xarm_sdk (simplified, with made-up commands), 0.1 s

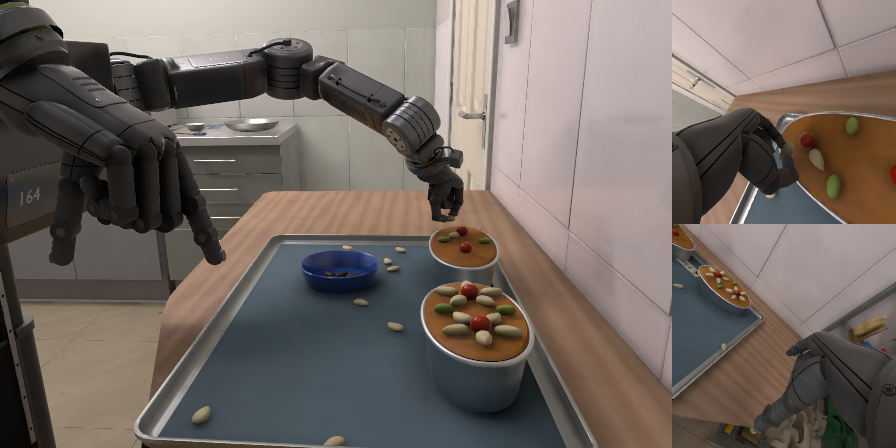R 419 -310 1165, 0 0 -100, 99 13 0, 61, tips 12 -11 103, 13 89 104, 5 36 62, -8 33 55, -18 33 50. L 617 322 1010, 0 0 -100, -51 -86 0, 5, tips 15 -26 90, 15 -49 91, 6 -37 57, -8 -34 51, -18 -34 46. Base. Camera 607 -600 1273, -19 94 -28, 98 19 -2
right.set_servo_cartesian([418.6, -309.7, 1165.2, 179.9, -0.1, 97.3])
right.set_gripper_position(641)
right.move_thumb(12.5, -10.6, 103.1)
right.move_index(13.1, 89.1, 103.8)
right.move_middle(5.2, 36.3, 62.0)
right.move_ring(-8.2, 33.2, 55.1)
right.move_little(-18.1, 33.1, 49.6)
left.set_servo_cartesian([616.9, 321.5, 1010.4, -180.0, 0.3, -30.7])
left.set_gripper_position(50)
left.move_thumb(14.7, -25.9, 90.3)
left.move_index(15.2, -49.4, 91.2)
left.move_middle(5.5, -37.1, 57.5)
left.move_ring(-8.3, -34.2, 51.2)
left.move_little(-17.6, -34.0, 46.4)
base.move(0.0, 0.0, 0.0)

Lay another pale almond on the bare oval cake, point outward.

right.set_servo_cartesian([418.5, -309.1, 1165.6, 179.9, -0.1, 97.3])
right.set_gripper_position(640)
right.move_thumb(12.5, -10.1, 103.5)
right.move_index(13.3, 88.5, 103.9)
right.move_middle(5.2, 36.3, 62.2)
right.move_little(-18.3, 33.1, 49.2)
left.set_servo_cartesian([617.7, 321.8, 1009.9, -180.1, 0.3, -30.6])
left.set_gripper_position(17)
left.move_thumb(15.2, -28.2, 89.6)
left.move_index(15.1, -47.0, 90.2)
left.move_middle(5.5, -37.3, 57.6)
left.move_ring(-8.5, -34.6, 51.6)
left.move_little(-17.3, -34.0, 46.4)
base.move(-0.2, -0.1, 0.0)
